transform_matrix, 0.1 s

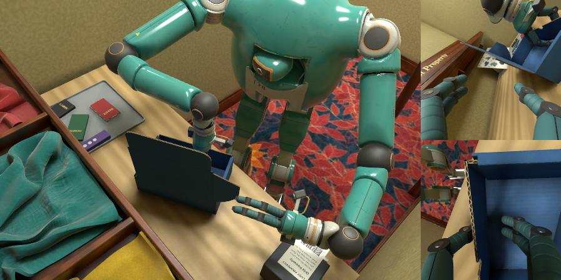R 410 -127 799, -2 0 -100, 100 7 -2, 37, tips 0 -28 145, 12 27 146, -12 26 147. L 601 45 945, 3 -100 0, -38 -1 -92, 81, tips 0 50 146, 12 -48 147, -12 -49 147. Base. Camera 997 107 1669, -59 -22 -77, -37 93 2
right matrix: -0.070 0.997 -0.017 0.410 0.998 0.070 -0.004 -0.127 -0.003 -0.017 -1.000 0.799; gripper: 0.037; thumb: 0.000 -0.028 0.145; index: 0.012 0.027 0.146; middle: -0.012 0.026 0.147
left matrix: -0.923 -0.384 0.031 0.601 -0.029 -0.012 -1.000 0.045 0.385 -0.923 0.000 0.945; gripper: 0.081; thumb: 0.000 0.050 0.146; index: 0.012 -0.048 0.147; middle: -0.012 -0.049 0.147
base: 0.000 0.000 0.000

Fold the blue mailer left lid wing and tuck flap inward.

right matrix: -0.049 0.999 -0.021 0.411 0.999 0.049 0.002 -0.119 0.003 -0.021 -1.000 0.785; thumb: 0.000 -0.027 0.145; index: 0.012 0.026 0.147
left matrix: -0.923 -0.383 0.033 0.601 -0.033 -0.007 -0.999 0.045 0.384 -0.924 -0.006 0.944; gripper: 0.082; index: 0.012 -0.049 0.147
